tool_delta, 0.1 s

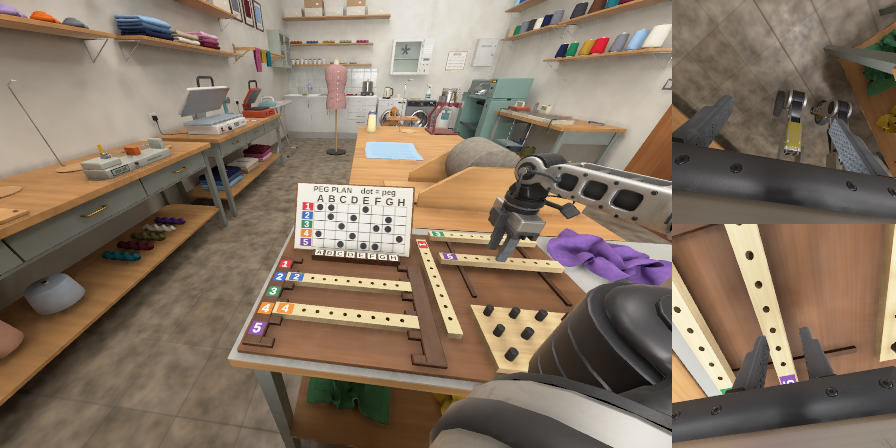R 403 361 432, -1 100 0, -12 0 -99, 36. L -357 256 14, 0 100 0, 81 0 59, 110. Base. Head -36 33. Camera 439, 0 55 84, 100 0 0

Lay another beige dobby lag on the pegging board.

R524487512500501500500 L500500500 B500500500
